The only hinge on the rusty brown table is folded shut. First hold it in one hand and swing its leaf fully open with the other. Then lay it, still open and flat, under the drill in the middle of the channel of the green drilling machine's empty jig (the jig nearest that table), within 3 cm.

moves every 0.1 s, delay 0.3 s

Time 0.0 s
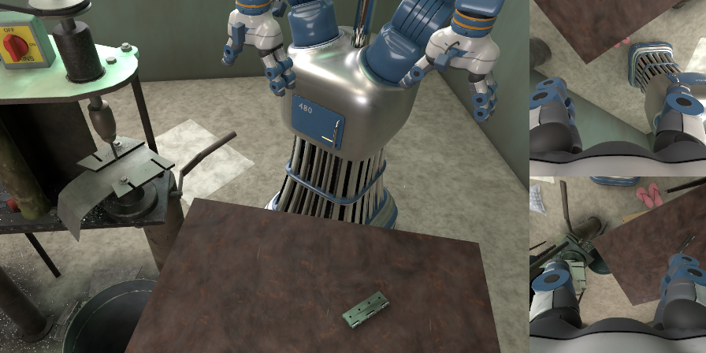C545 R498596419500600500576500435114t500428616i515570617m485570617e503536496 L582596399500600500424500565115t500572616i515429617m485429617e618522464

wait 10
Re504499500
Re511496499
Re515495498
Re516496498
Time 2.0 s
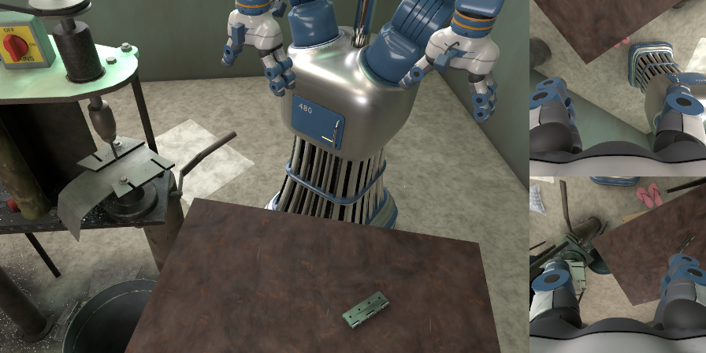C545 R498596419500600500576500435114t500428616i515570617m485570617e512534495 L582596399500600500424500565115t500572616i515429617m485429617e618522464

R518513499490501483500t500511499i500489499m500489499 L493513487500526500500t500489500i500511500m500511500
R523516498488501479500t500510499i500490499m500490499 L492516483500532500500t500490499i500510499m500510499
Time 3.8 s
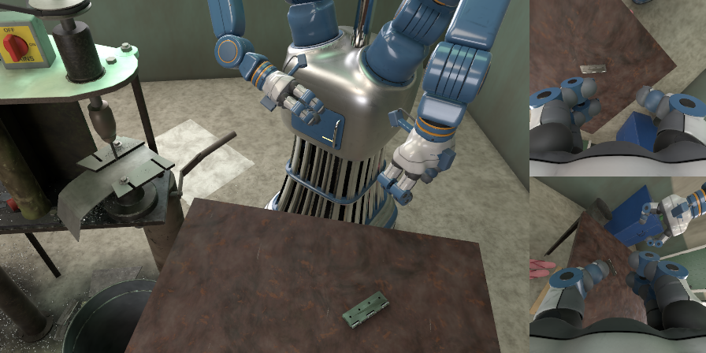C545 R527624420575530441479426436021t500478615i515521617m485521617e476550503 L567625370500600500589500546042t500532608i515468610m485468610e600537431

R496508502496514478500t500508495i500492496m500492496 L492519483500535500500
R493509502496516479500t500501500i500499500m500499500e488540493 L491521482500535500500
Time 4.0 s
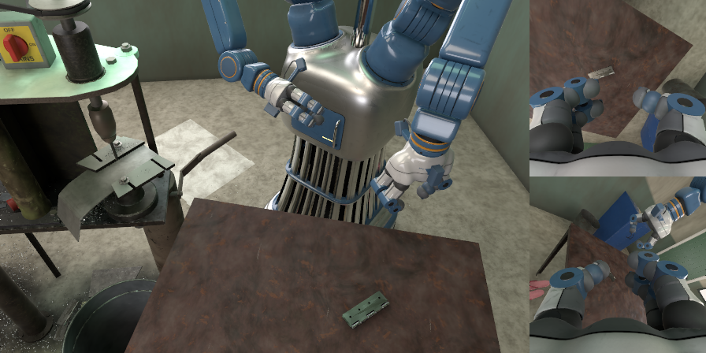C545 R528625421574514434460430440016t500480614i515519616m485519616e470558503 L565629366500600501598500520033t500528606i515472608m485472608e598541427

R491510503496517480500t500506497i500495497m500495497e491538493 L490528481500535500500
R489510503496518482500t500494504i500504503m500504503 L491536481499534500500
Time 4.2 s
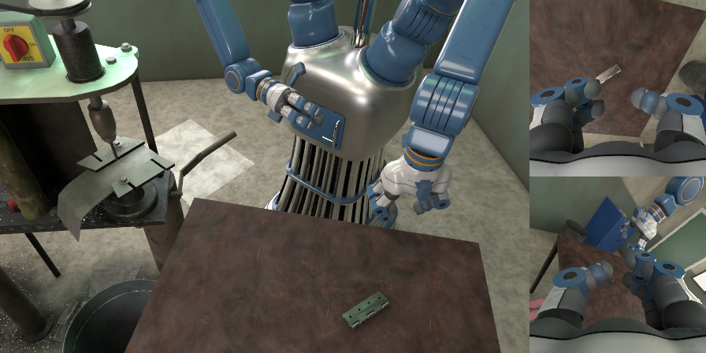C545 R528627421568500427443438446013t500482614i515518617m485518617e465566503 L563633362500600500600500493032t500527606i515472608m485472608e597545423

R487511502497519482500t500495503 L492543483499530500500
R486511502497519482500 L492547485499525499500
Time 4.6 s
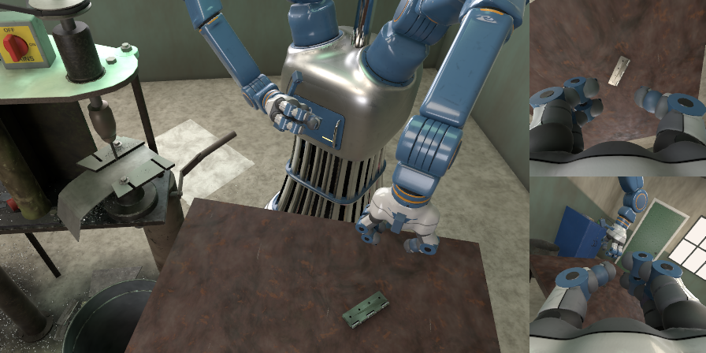C545 R525631422548480415419454465005t500486612i515514615m485514615e460584501 L560643355501600500586500449037t500531608i515470610m485470610e594558414

R488509502497517485500i500501500m500501500 L496542491499512500500
R490507501498514489500 L497533493499509500500
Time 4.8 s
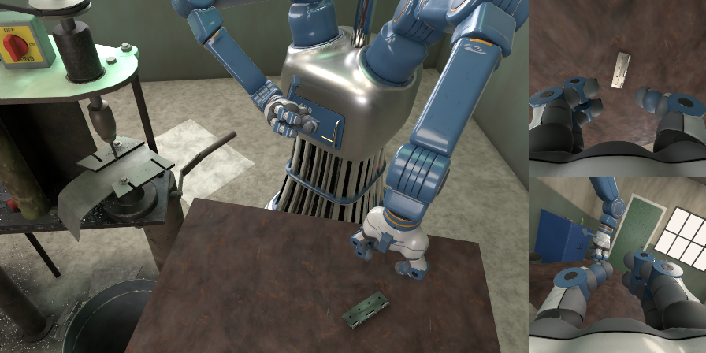C545 R521634423528471408407468482012t500482615i515517617m485517617e459595500 L557656350501600500570499429038t500531608i515470610m485470610e592567410

R493504501498510492500 L498523495499506500500
R496503501499506494500 L498515497499504500500
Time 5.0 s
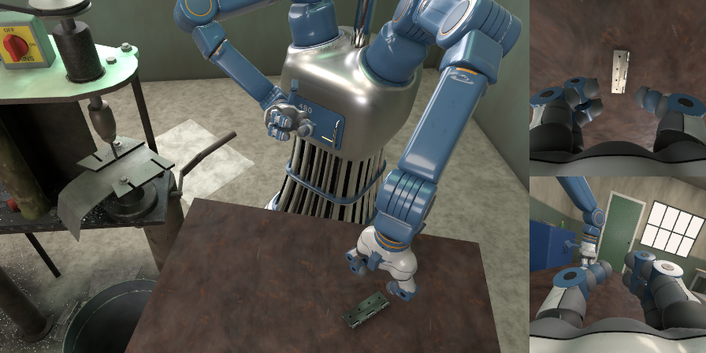C545 R518636423510467406402480496013t500481615i515517618m485517618e459605501 L556667348502600498561498421038t500531608i515470610m485470610e590575407

R498501501499503497500 L499507499499502500500
L500502500
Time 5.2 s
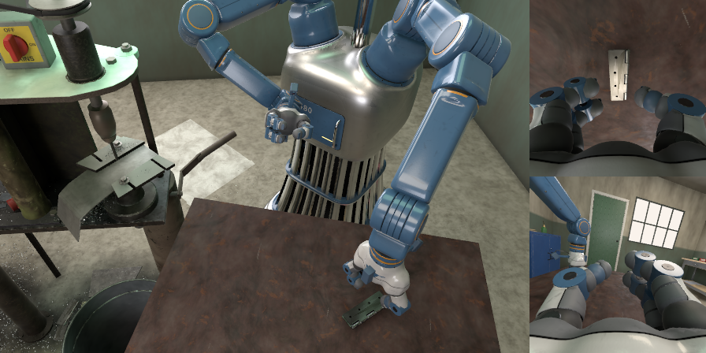C545 R515638423497465406401489508014t500481615i515518617m485518617e460612500 L555675346502600498556497417038t500531608i515470610m485470610e588582405

R500500500500500500500
hold
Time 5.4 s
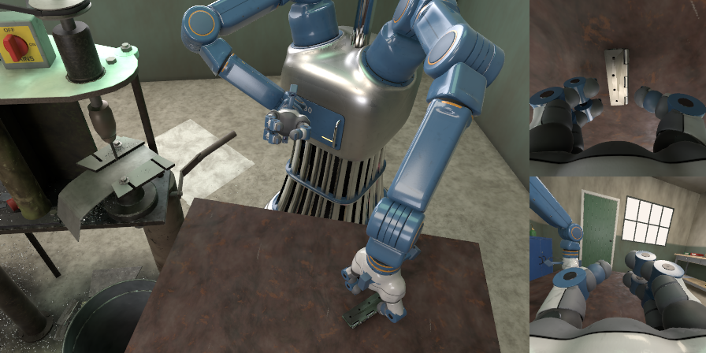C545 R514639424490464407401494513014t500481615i515518617m485518617e461615500 L555678345502600498553497415038t500531608i515470610m485470610e587585405

L500500500
R501499501 L500505500
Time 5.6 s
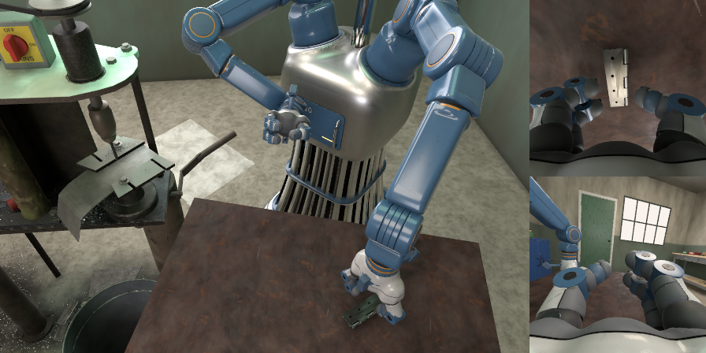C545 R514639424489464407401494514014t500481615i515518617m485518617e461616500 L555679345502600497552497415038t500531608i515470610m485470610e587585405

L499512500
L499516500
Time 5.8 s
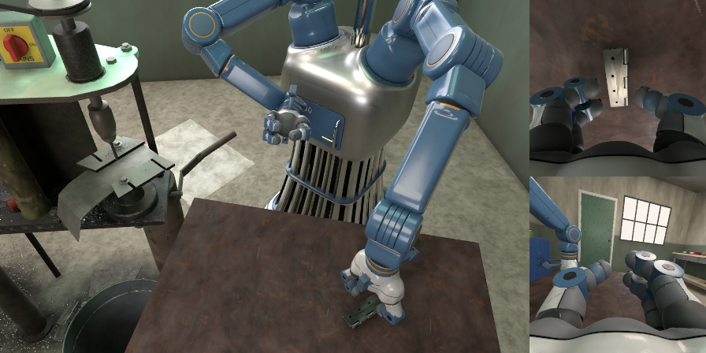C545 R514639424489464407401494514014t500481615i515518617m485518617e461616500 L554679345502600497552497415038t500531608i515470610m485470610e587585405

R500500500 L500516500
L500513500
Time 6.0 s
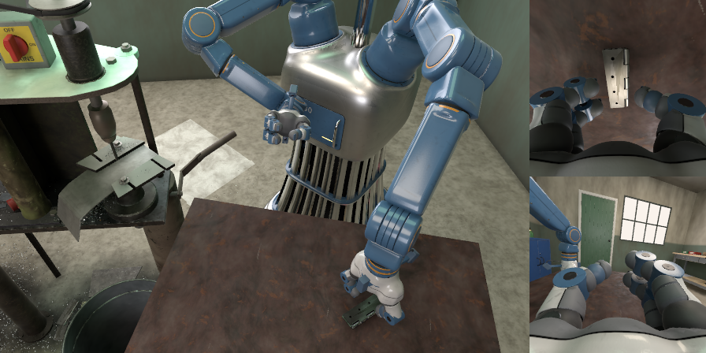C545 R514639424489464407401494514014t500481615i515518617m485518617e461616500 L554681345502600497552497415038t500531608i515470610m485470610e587586405

L500509500
hold
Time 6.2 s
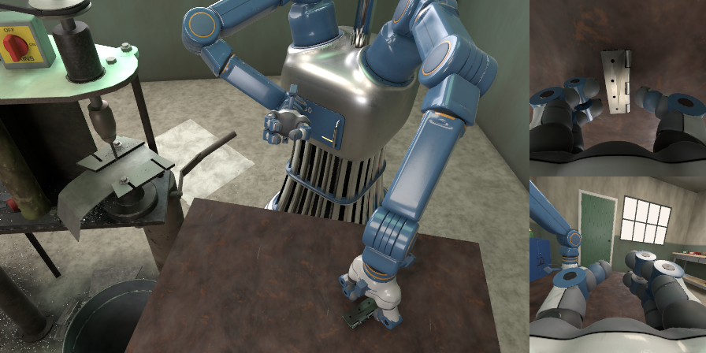C545 R514639424489464407401494514014t500481615i515518617m485518617e461616500 L554684345502600497552497415038t500531608i515470610m485470610e586589404

hold
hold
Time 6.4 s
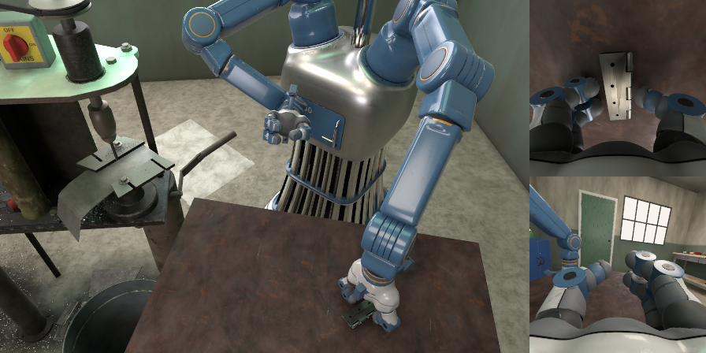C545 R514639424489464407401494514014t500481615i515518617m485518617e461616500 L554687345502600497552497415038t500531608i515470610m485470610e586592404

Lt500498500i500503500m500503500
Lt500495500i500506500m500506500
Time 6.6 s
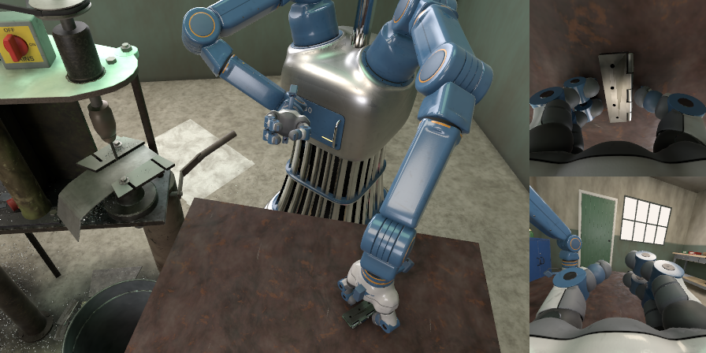C545 R514639424489464407401494513014t500481615i515518617m485518617e461616500 L554688345502600497552497415038t500531608i515470610m485470610e586592404

hold
Lt500495500i500506500m500506500
Lt500495500i500506499m500506499
Lt500495500i500506499m500506499
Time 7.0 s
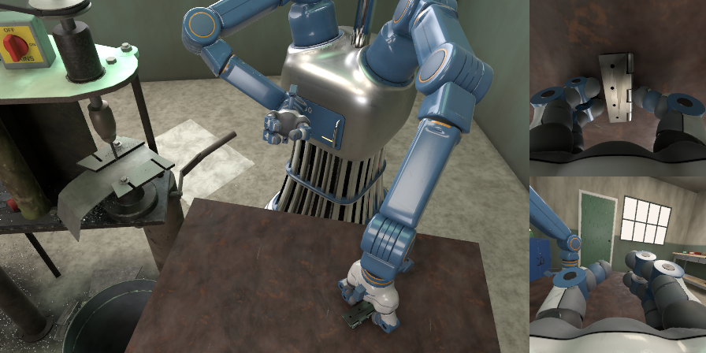C545 R514639424489464407401494513014t500481615i515518617m485518617e461616500 L554688345502600497552497415034t500529608i515472610m485472610e586592404

Lt500499499i500501499m500501499
Lt500498498i500502498m500502498
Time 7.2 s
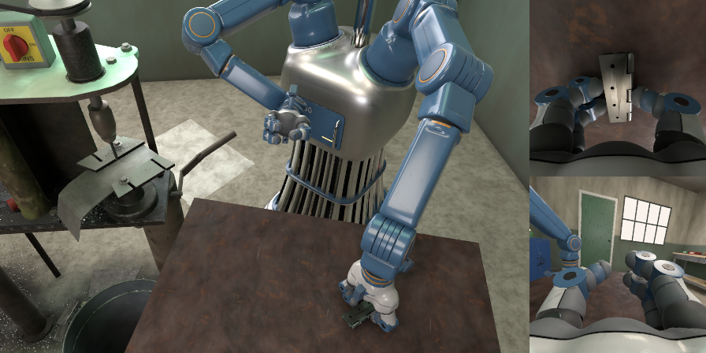C545 R514639424489464407401494513014t500481615i515518617m485518617e461616500 L554688345502600497552497415028t500526608i515475610m485475610e586592404

L501501501
L501501505t500496499i500503499m500503499
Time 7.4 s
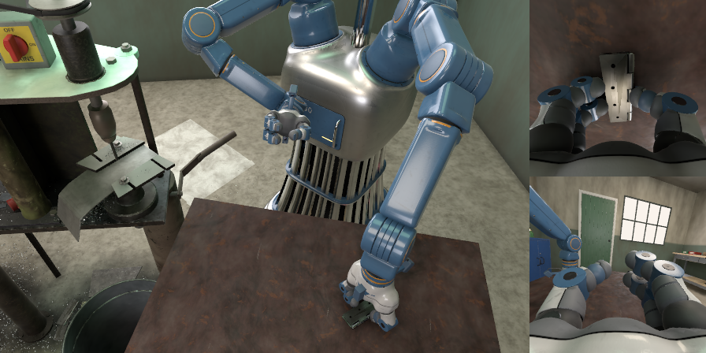C545 R514639424489464407401494513014t500481615i515518617m485518617e461616500 L554687345502600497552497415025t500525608i515477610m485477610e586592404

L502501510t500497499
L503501519
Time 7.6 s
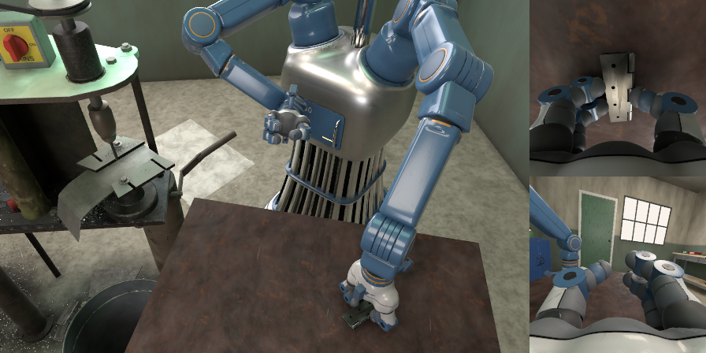C545 R514639424489464407401494513014t500481615i515518617m485518617e461616500 L554687345502600497552496415024t500525608i515477610m485477610e586592404

L504501526
L505501529
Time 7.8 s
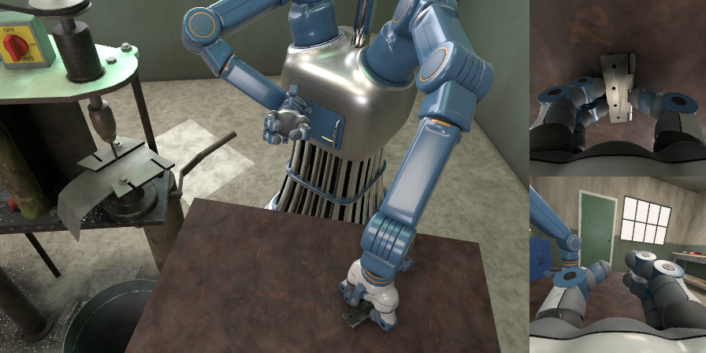C545 R514639424489464407401494513014t500481615i515518617m485518617e461616500 L554687346502600497552496415023t500524607i515478609m485478609e586591404

L505501529501500500500
L505501523507500503500
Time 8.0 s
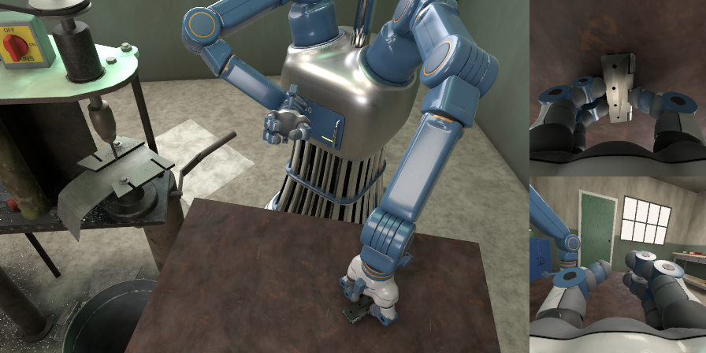C545 R514639424489464407401494513014t500481615i515518617m485518617e461616500 L555687349502600496552496415023t500524607i515478609m485478609e587588405

L504500515513500507500
L504499507516499510500
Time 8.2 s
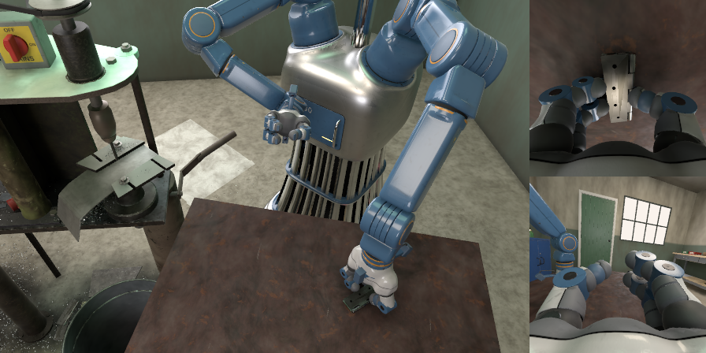C545 R514639424489464407401494513014t500481615i515518617m485518617e461616500 L556687355502600496552496415023t500524607i515478609m485478609e588582405

L502499502516500510500
L501499499516500510500
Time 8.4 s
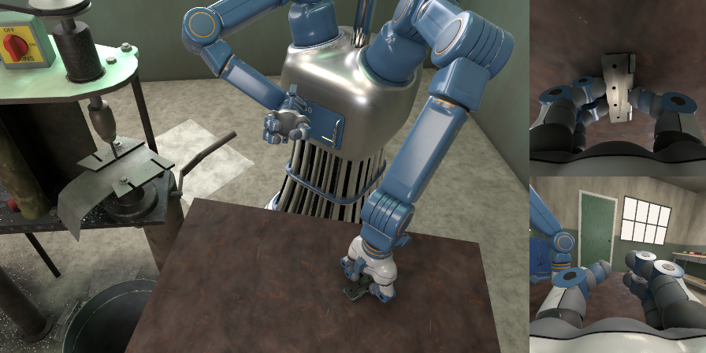C545 R514639424489464407401494513014t500481615i515518617m485518617e461616500 L557687360501600498552498415023t500524607i515478609m485478609e591580406

L501499498517500511500
L502499498515500510500
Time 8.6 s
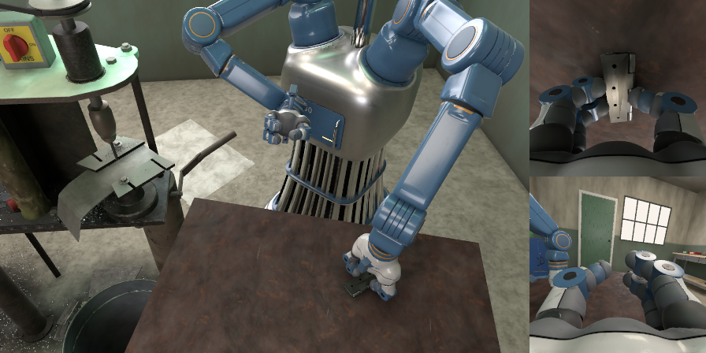C545 R514639424489464407401494513014t500481615i515518617m485518617e461616500 L558687362493599511552513416023t500524607i515478609m485478609e596583405

L502498499513500508500
L501497499508500505500
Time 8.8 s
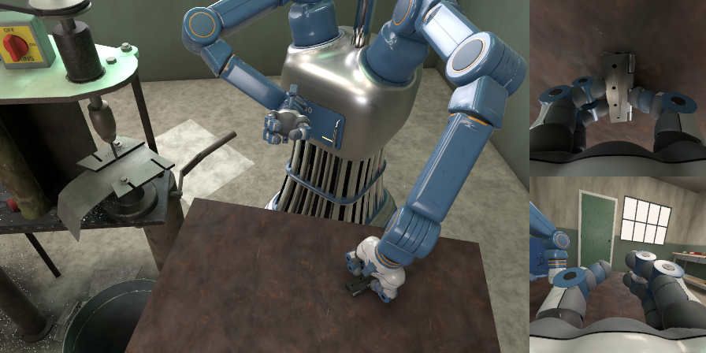C545 R514639424489464407401494513014t500481615i515518617m485518617e461616500 L558686362486596523551526418023t500524607i515478609m485478609e598589404

L501497499
hold
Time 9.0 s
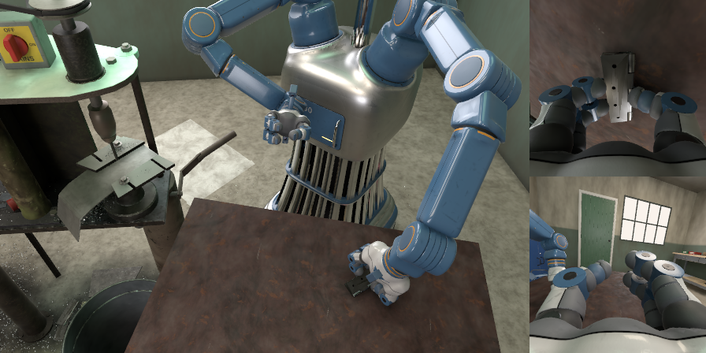C545 R514639424489464407401494513014t500481615i515518617m485518617e461616500 L558686361481593531549537421023t500523607i515478609m485478609e599597403

Lt500497499i500503499m500503499
Lt500498499i500502499m500502499
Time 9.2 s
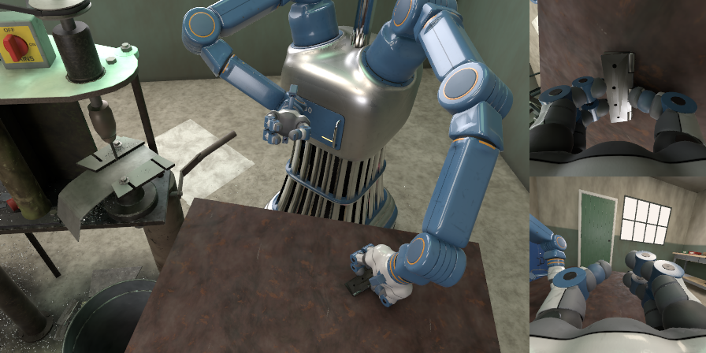C545 R514639424489464407401494513014t500481615i515518617m485518617e461616500 L558685361476589540547546425023t500524608i515478609m485478609e598602403

L500500500
Lt500499500m500502499
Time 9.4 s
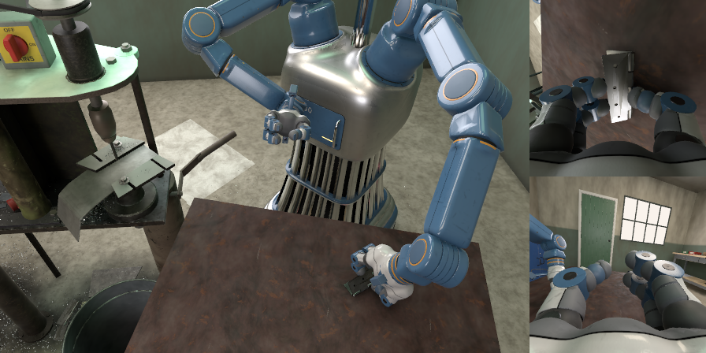C545 R514639424489464407401494513014t500481615i515518617m485518617e461616500 L559685361476588540547547425021t500523607i515479609m485479609e598602403

L500500500498500499500t500502501i500499500m500499500
L499499501495500497500t500506501i500494500m500494500
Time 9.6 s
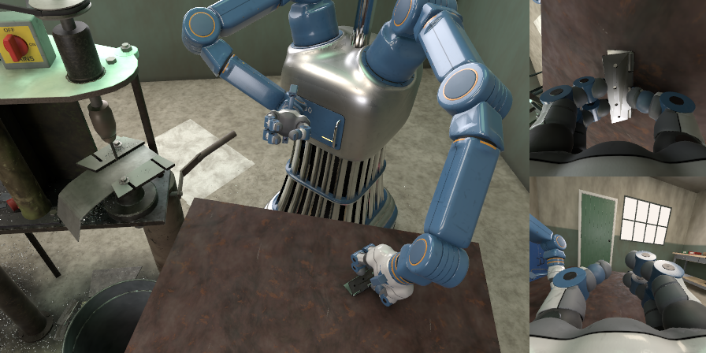C545 R514639424489464407401494513014t500481615i515518617m485518617e461616500 L559685361476588540547547425019t500521607i515480609m485480609e598602403

L499499502490500494500t500510502i500491501m500491501
L498499504487500492500
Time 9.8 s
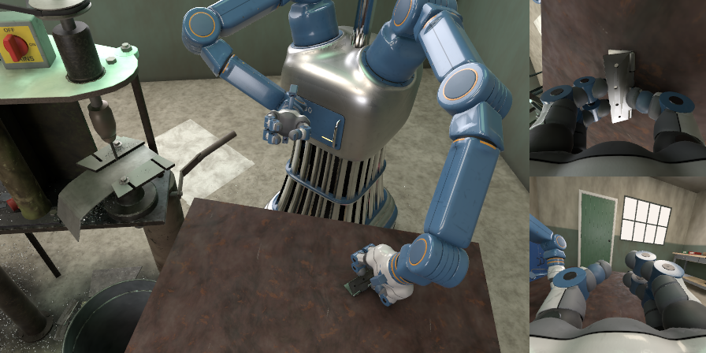C545 R514639424489464407401494513014t500481615i515518617m485518617e461616500 L559685361476588540547547425018t500521606i515480609m485480609e598602403

L498498504485500490500
L499500503484500490500t500503500i500497500m500497500
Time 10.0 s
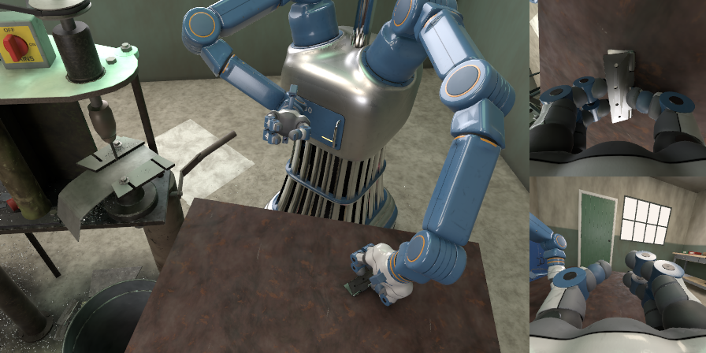C545 R514639424489464407401494513014t500481615i515518617m485518617e461616500 L558685361478590537548543423021t500522607i515479609m485479609e599599403

L499502502485500491500
L500504501487500492500
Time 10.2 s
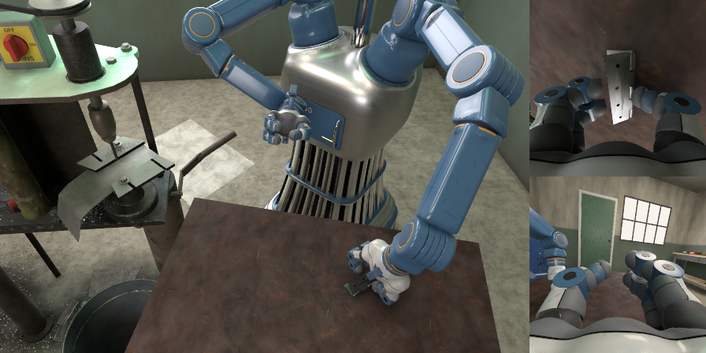C545 R514639424489464407401494513014t500481615i515518617m485518617e461616500 L558685361483595528550532419032t500528608i515474609m485474609e599591403

L500505500489500493500
L500505500491500494500
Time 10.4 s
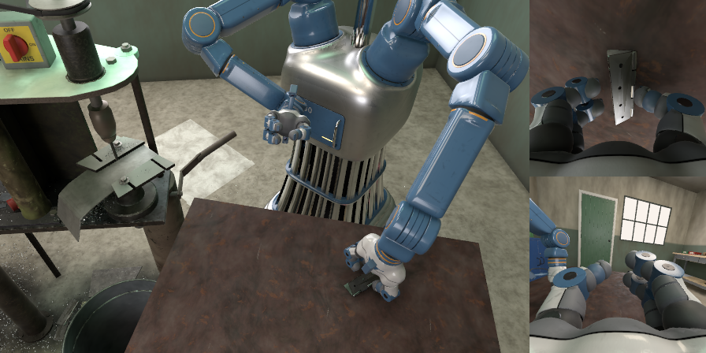C545 R514639424489464407401494514014t500481615i515518617m485518617e461616500 L558685362490598516552518416036t500530608i515472610m485472610e597584404

L500503500495500497500
L500501500498500499500
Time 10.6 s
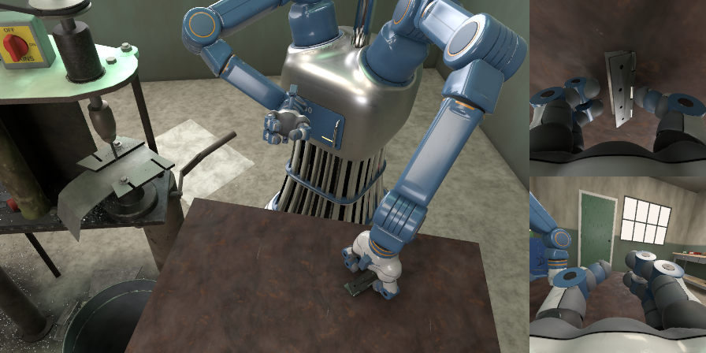C545 R514639424489464407401494514014t500481615i515518617m485518617e461616500 L558686362496600506552507415037t500531608i515471609m485471609e594580405

hold
hold
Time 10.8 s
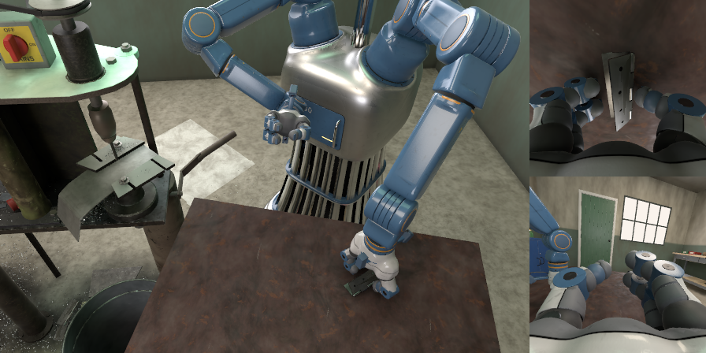C545 R514639424489464407401494514014t500481615i515518617m485518617e461616500 L557687362501600499553498415038t500531608i515471609m485471609e590577406

Lt500498500i500502500m500502500
Lt500495500i500505500m500505500
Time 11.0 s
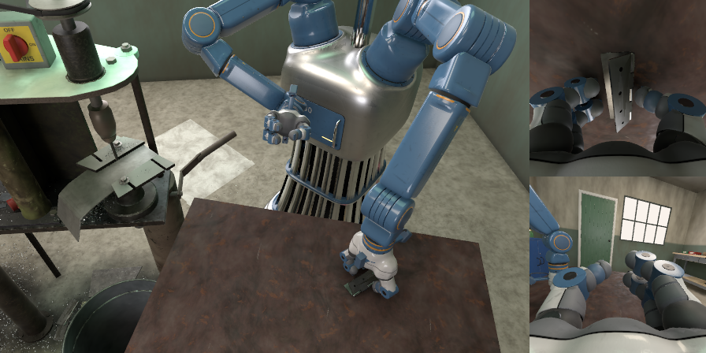C545 R514639424489464407401494514014t500481615i515518617m485518617e461616500 L557687362502600497553497415038t500531608i515471609m485471609e590577406

hold
Lt500495500i500505500m500505500
Lt500495500i500505500m500505500
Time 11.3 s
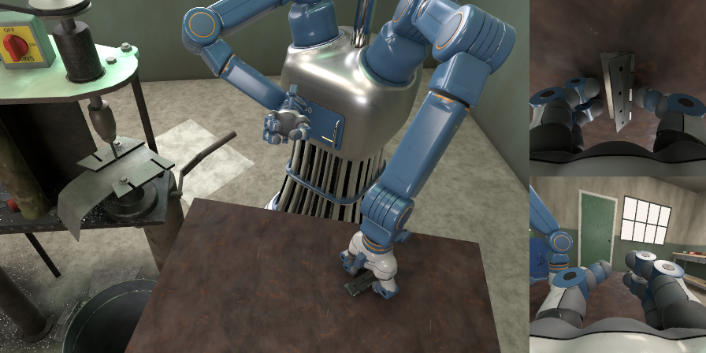C545 R514639424489464407401494513014t500481615i515518617m485518617e461616500 L557687362502600497552496415037t500531608i515471609m485471609e589577406

Lt500495500i500505500m500505500
Lt500495500i500505500m500505500
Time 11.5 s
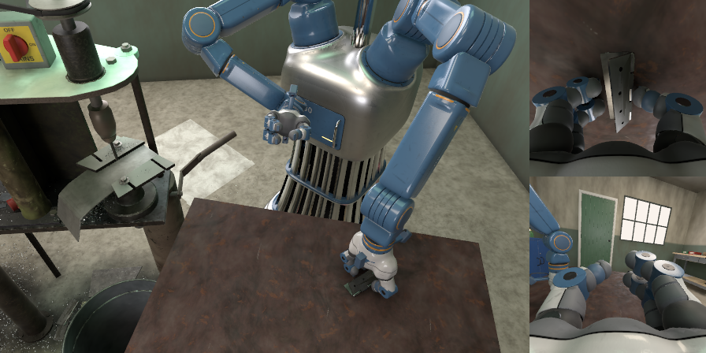C545 R514639424489464407401494513014t500481615i515518617m485518617e461616500 L557687362502600497552496415031t500528608i515474610m485474610e589577406

Lt500501500i500505500m500505500
Li500505500m500505500
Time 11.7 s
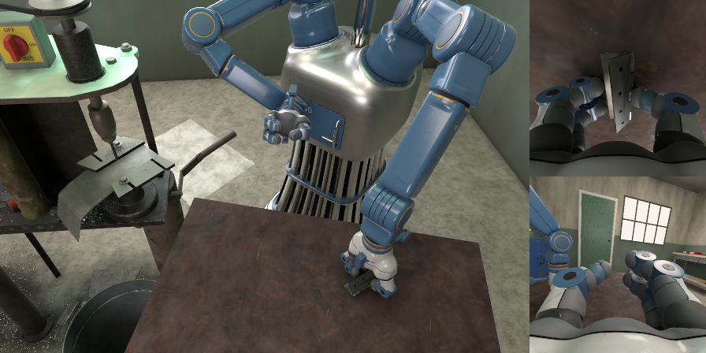C545 R514639424489464407401494513014t500481615i515518617m485518617e461616500 L557687362502600497552496415026t500525608i515476610m485476610e589577406

Li500506500m500506500
Li500506500m500506500
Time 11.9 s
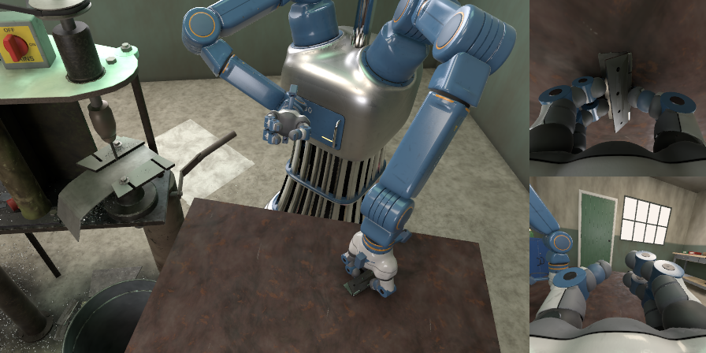C545 R514639424489464407401494513014t500481615i515518617m485518617e461616500 L557687362502600497552496415021t500523608i515479610m485479610e589577406

Li500506501m500506501
Li500507502m500507502
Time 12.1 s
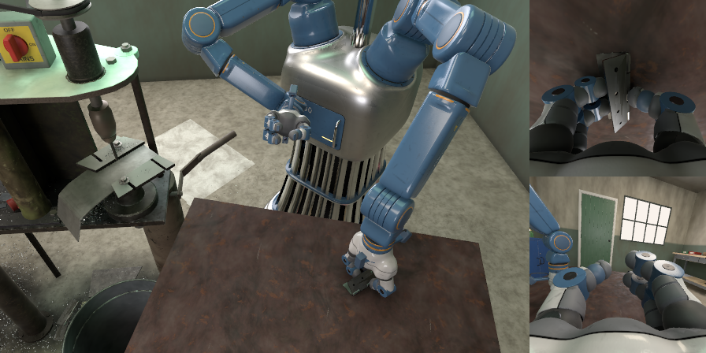C545 R514639424489464407401494513014t500481615i515518617m485518617e461616500 L557687362502600497552496415019t500523608i515481610m485481610e589577406

Li500507501m500507501
Li500506500m500506500
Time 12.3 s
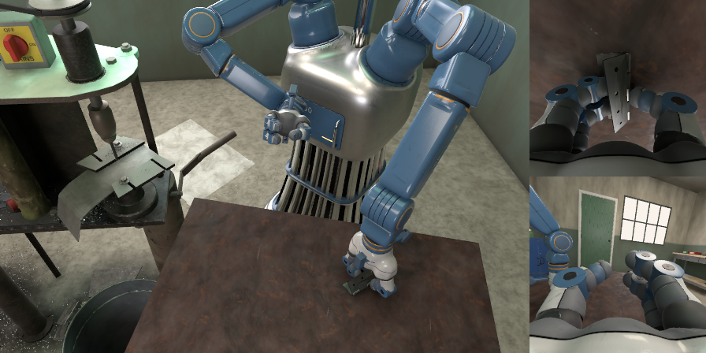C545 R514639424489464407401494513014t500481615i515518617m485518617e461616500 L557687362502600497552496415018t500524608i515484610m485484610e589577406

Lt500498499i500501499m500501499
Lt500495497i500502497m500502497
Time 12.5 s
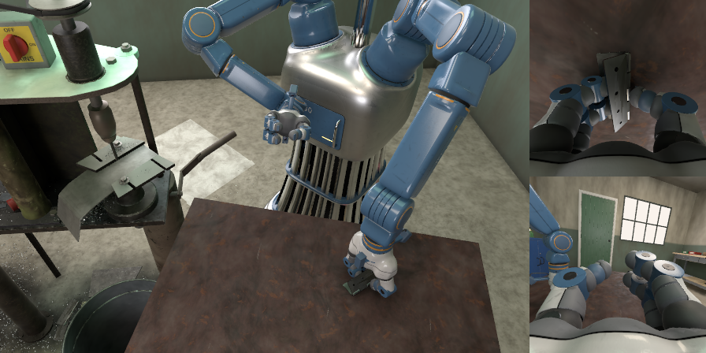C545 R514639424489464407401494513014t500481615i515518617m485518617e461616500 L557687362502600497552496415014t500525608i515488611m485488611e589577406

Lt500491495i500506496m500506496
Lt500490494i500508495m500508495
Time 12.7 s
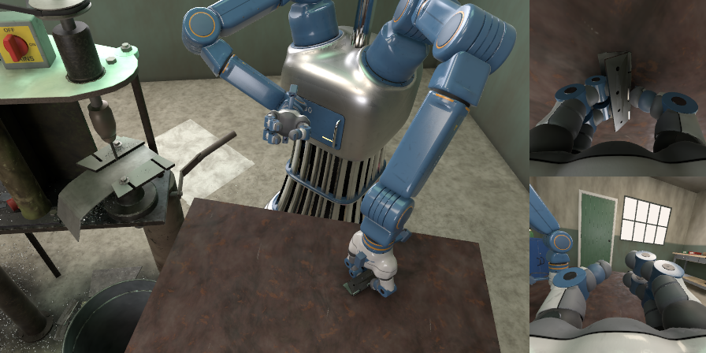C545 R514639424489464407401494513014t500481615i515518617m485518617e461616500 L557687362502600497552497415011t500525608i515491612m485491612e589577406

hold
Lt500494497i500506496m500506496
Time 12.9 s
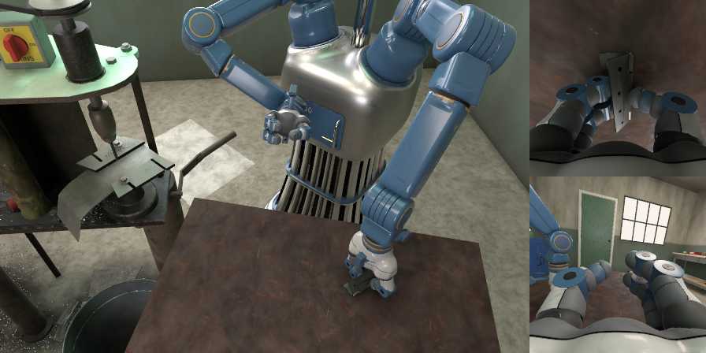C545 R514639424489464407401494513014t500481615i515518617m485518617e461616500 L557687362502600497552496415008t500523607i515492610m485492610e589577406

Lt500494499
Lm500505496
